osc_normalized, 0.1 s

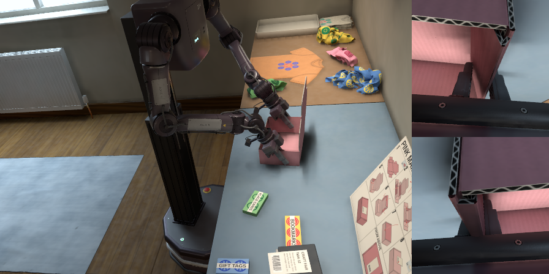R 456 -92 25, 53 3 -85, -6 100 0, 9. L 438 141 46, 55 2 -83, -6 100 -2, 22. Base. Camera 724 -1305 1022, -37 74 -56, 93 34 -16

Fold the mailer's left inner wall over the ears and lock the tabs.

[0.000, 0.000, 0.000, 0.000, 0.000, 0.000, 0.89, 0.001, 0.007, -0.014, 0.000, 0.000, 0.000, 0.87, 0.000, 0.000, 0.000]
